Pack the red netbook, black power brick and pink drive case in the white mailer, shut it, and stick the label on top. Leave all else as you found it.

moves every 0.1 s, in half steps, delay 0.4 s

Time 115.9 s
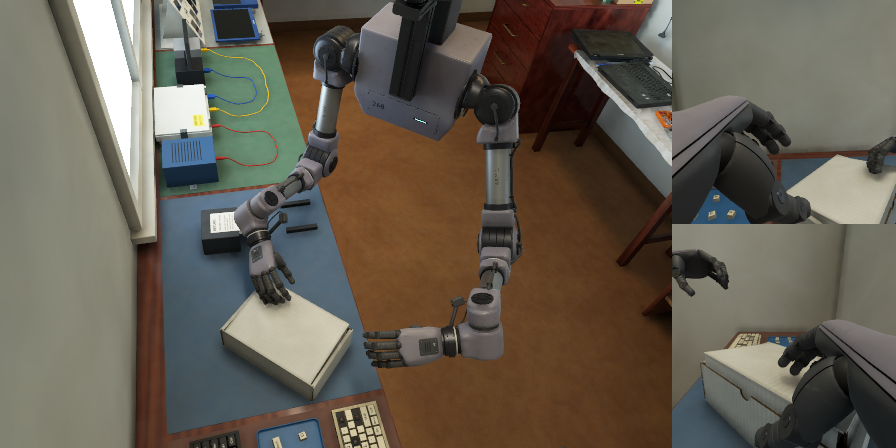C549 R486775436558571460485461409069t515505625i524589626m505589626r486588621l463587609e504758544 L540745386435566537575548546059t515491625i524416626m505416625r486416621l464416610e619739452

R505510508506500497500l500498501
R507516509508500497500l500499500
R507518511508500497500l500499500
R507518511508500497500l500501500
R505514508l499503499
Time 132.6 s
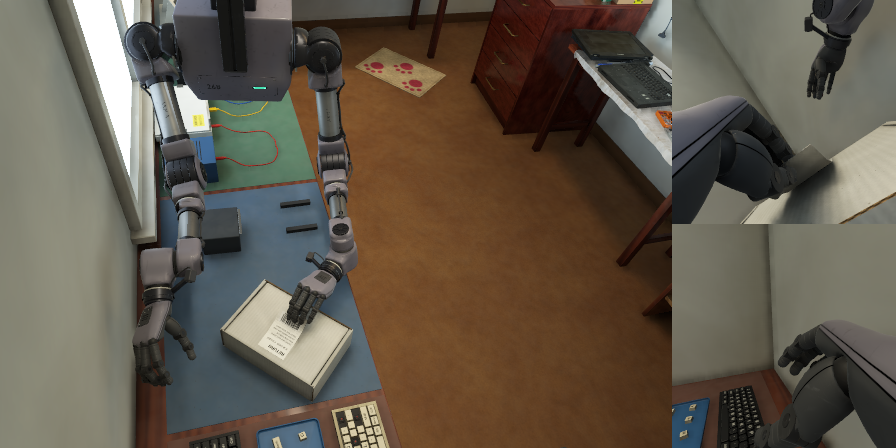C549 R434746365551567446462461416070t515505625i524589626m505589626r485589621l463590609e416733492 L491775414457557430530582549000t515458623i521447625m505447625r489451621l471450609e514757539

L498494498508500495500t500498500i500501500m500501500
L496492496513502494500t500501500i500499500m500499500
L493490495517502492500r500499500l500499500
L495494494521500490500t500501499m500499499r500498500l500498500
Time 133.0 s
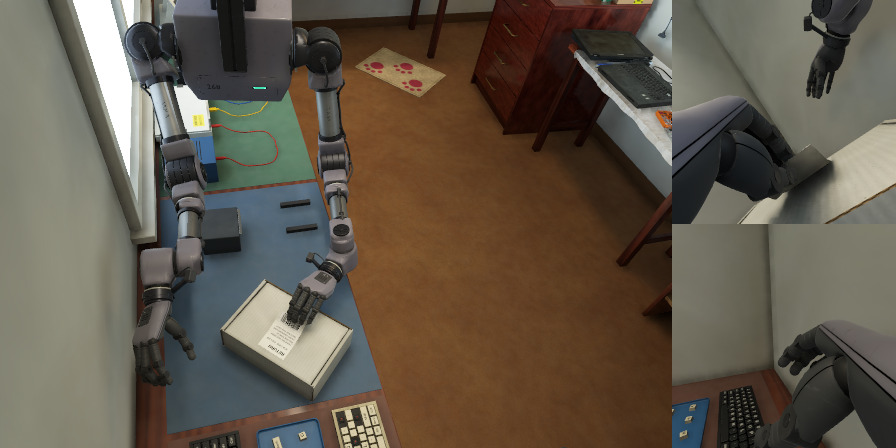C549 R434746365551567446462461416070t515505625i524589626m505589626r485589621l463590609e416733492 L491774414458558431531581550000t515458624i521447625m505447625r489451621l471450609e514757538

L495494494525500487500t500501500i500499500m500498500
L493494495530500485500t500504500i500497500m500496500r500496500l499496500
L493494493534500482500t500509500i501493500m500492500r499491500l498492500
L493496493534500482500t500514500i501489500m500490500r499486500l498489500
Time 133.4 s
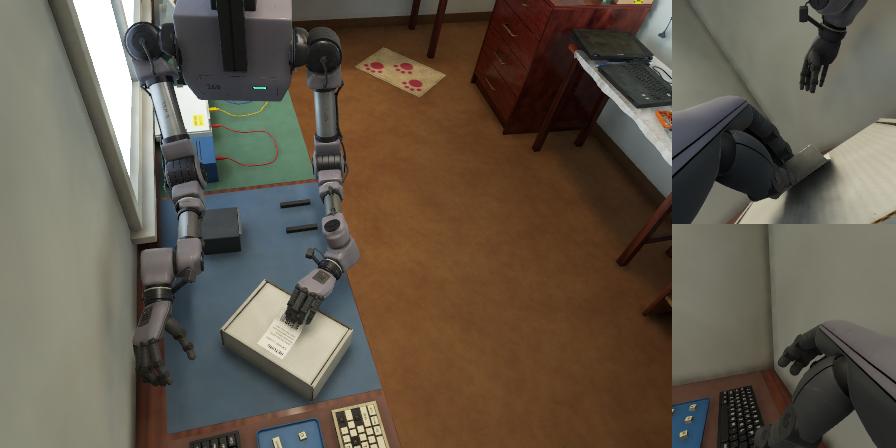C549 R434746365551567446462461416070t515505625i524589626m505589626r485589621l463590609e416733492 L490773414461569439536573559000t515460624i521446625m505446625r489451621l471449609e509757536

L495498492534502482500t500518500i501488500m500488500r499489500l497486500
L495502494534502482500t501520500i501487501m500488501r499489501l498489501
L493502493534500482500t501521499i501488501m500488501r499488501l497486500
L491504493532500482500t501520498i501488500m500489500r499487501l497486500
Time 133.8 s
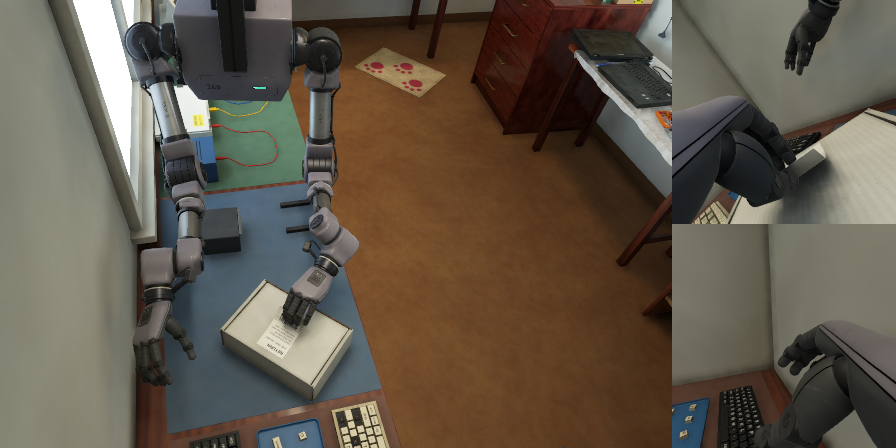C549 R434746365551567446461461416070t515505625i524589626m505589626r485589621l463590609e416733492 L489773413470586458543552574013t515467624i522439625m505439625r488442621l470442609e501755529

L491504491532502482500t500519498i501489500m500489500r499487500l497487500
L493506493532502484500t500516498i501489500m500489500r499486500l498488500
L495508492530502485500t500513498i501489500m500489500r499486500l498490499
L493510495525502487500t500512499i501489500m500489500r499487500l498491498
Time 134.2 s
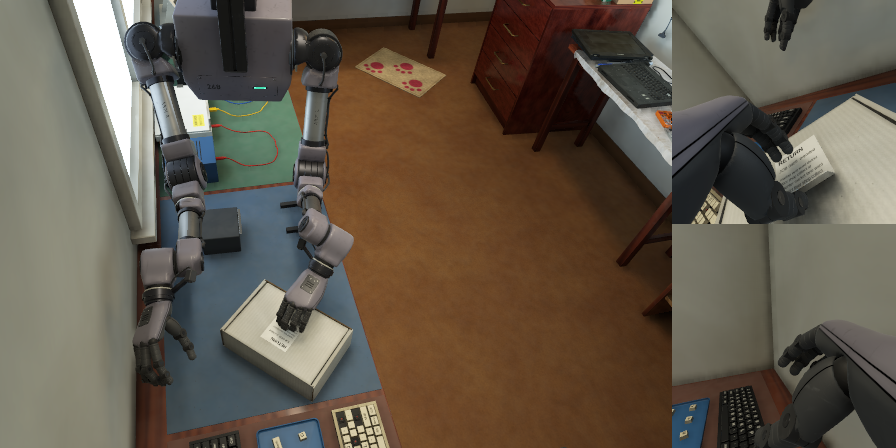C549 R434746365551567446461461416070t515505625i524589626m505589626r485589621l463590609e416733492 L488774413482597481549525583052t516491623i523424626m505424626r487427622l466425609e495750518

L494510497521500490500t500510500i501489500m500489500r499488500l498491497
L496512496517500492500t500510500i501490500m500488500r499489500l498491496
L496512496513500493500t501508498i501489499m500488499r499489500l498491496
L498510496509500493500t500499501i501491499m500490500r499491500l499494497
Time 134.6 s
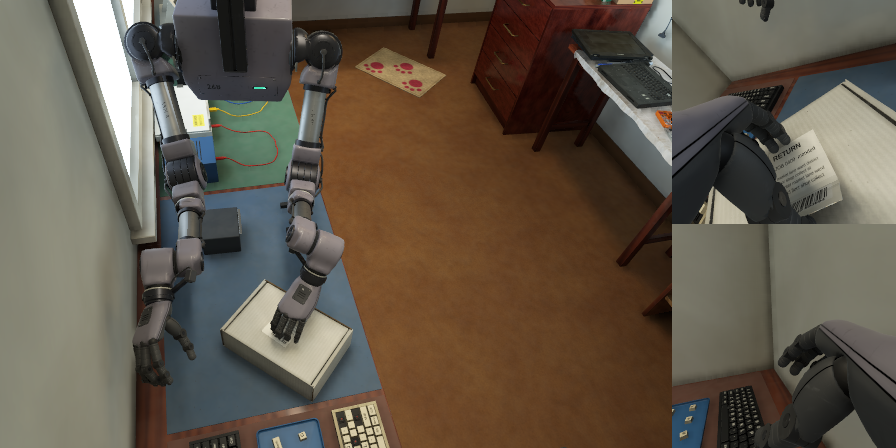C549 R434746365551567446461461416070t515505625i524589626m505589626r485589621l463590609e416733492 L487776412493600503552501585084t515509621i524410626m505411626r485410622l463411609e491744507

L498510500508500495500t500494503m500491500
L500512504506500497500t500493503m500489500
L503512506508500497500m500487500l500499499
L503512508m500486500
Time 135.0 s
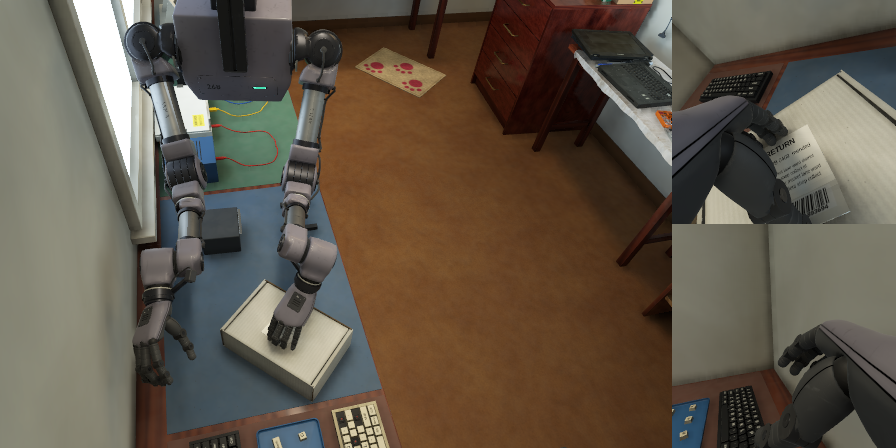C549 R434746365551567446461461416070t515505625i524589626m505589626r485589621l463590609e416733492 L487777411498599513552490585096t515520620i526396625m505402625r484396622l461401605e489740502

L503512508508500497500t500499500m500486499
L503514510508500497500m500486499
L503514510508500497500
L503512510510500495500m500488499
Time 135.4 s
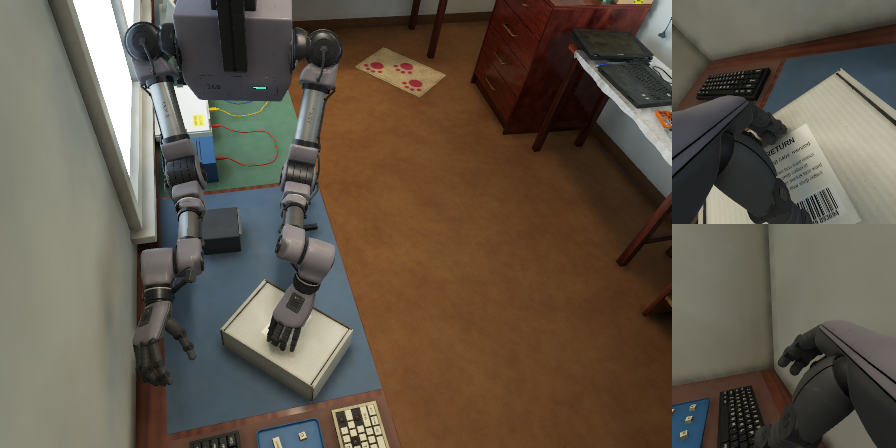C549 R434746365551567446462461416070t515505625i524589626m505589626r485589621l463590609e416733492 L487777412500599515552487585096t515513623i526396625m505399625r484394622l461400604e489739502

L503512508m500489499
L503512508510500497500m500490499
L503512510m500491499
L503512510510498497500
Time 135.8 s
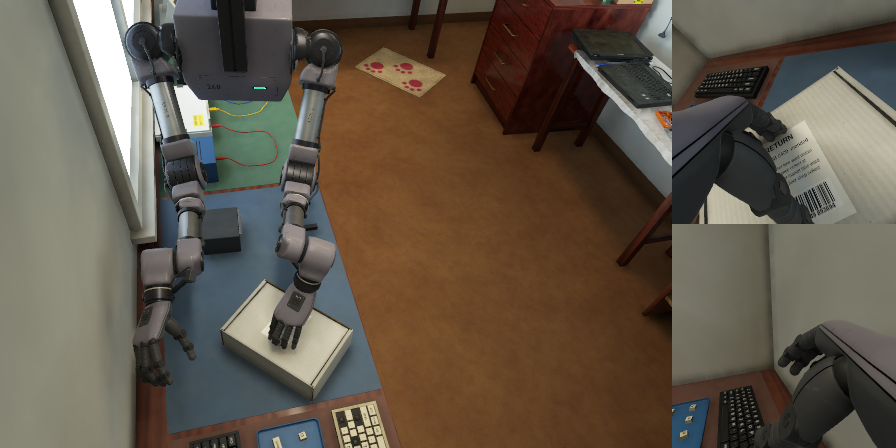C549 R434746365551567446462461416070t515505625i524589626m505589626r485589621l463590609e416733492 L488776413501599517552485584096t516512623i526396625m505393625r484394622l461401605e489739502

L503512510m500495499
L503510510508500495500m500497500
L503510510510500495500m500499500
L503510508m500502501
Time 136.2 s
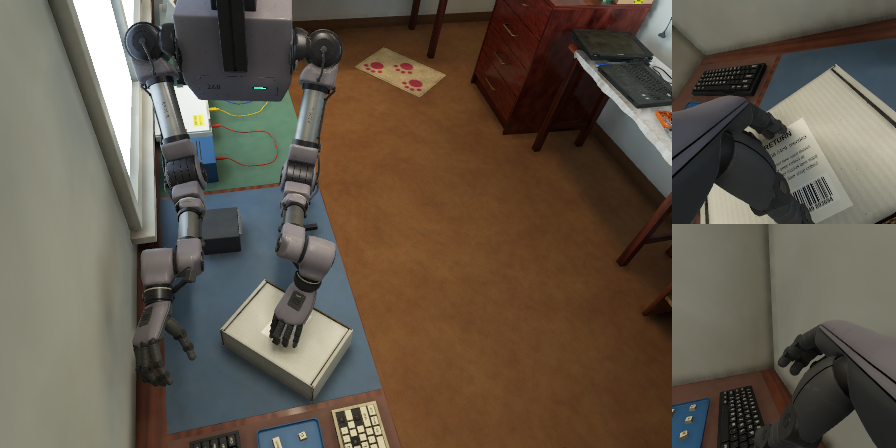C549 R434746365551567446462461416070t515505625i524589626m505589626r485589621l463590609e416733492 L488776414502598519551482584096t516512623i526396625m505388624r484394622l461401605e489739501

Lm500505502
Lm500507502
Lm500508503
Lm500510503
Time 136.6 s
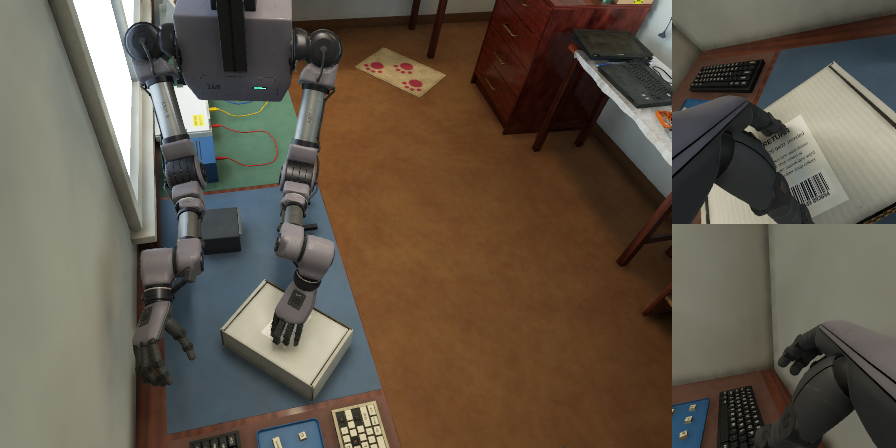C549 R434746365551567446462461416070t515505625i524589626m505589626r485589621l463590609e416733492 L489776415504598521551480584096t516512623i526396625m505385623r484394622l461401605e489739501

L503510508m500511503
Lm500512503
L503512510m500513503
L508512515504500500500m500514503
L513512525502500502500m500516503
L520512534500500502500m500518503
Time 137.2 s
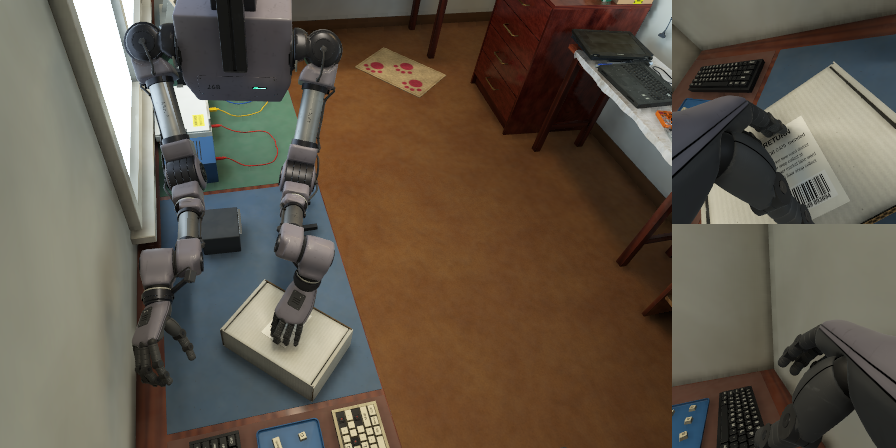C549 R434746365551567446462461416070t515505625i524589626m505589626r485589621l463590609e416733492 L489776415504598521551480584096t516512623i526396625m505387624r484394622l461401605e489739501

L524510536500500500500m500517502
L528510539500500500500m500518502
L531510541500498500500
L533510543500498500500m500515502
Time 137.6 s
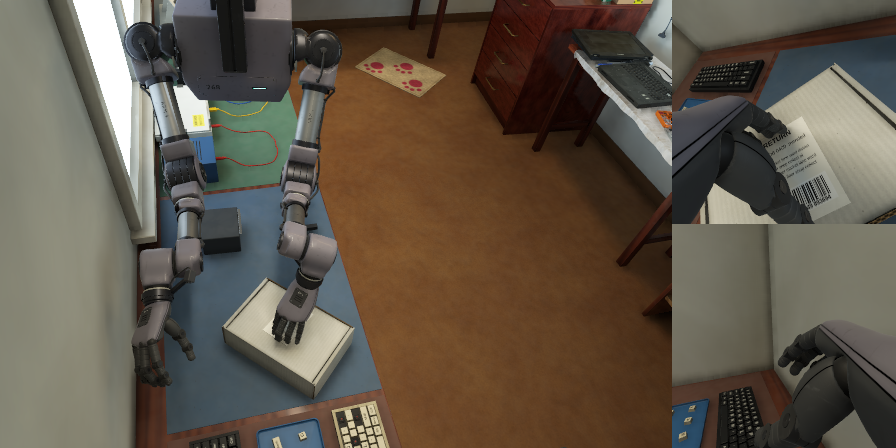C549 R434746365551567446462461416070t515505625i524589626m505589626r485589621l463590609e416733492 L491776418502598519552482584096t516512623i526396625m505389625r484394622l461401605e490741504

L533510543500500502500
L531510543
L527510543502500500500m500510501
L514510539m500503501
